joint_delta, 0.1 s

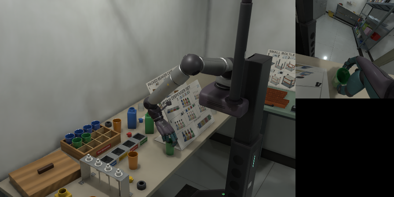R joints -85 73 -41 96 -105 -79 22, 197 340 82, -5 -17 -98, -97 26 0, 53, tips 15 13 124, 23 81 125, 7 81 125, -10 41 65, -22 39 60. Torso joints 879. Base. Camera -648 1510 1026, 59 -68 -43, -76 -65 0

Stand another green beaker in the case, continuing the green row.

R500500500500500500500492t500504500i500495500m500495500r500500500l500500500 B500500500
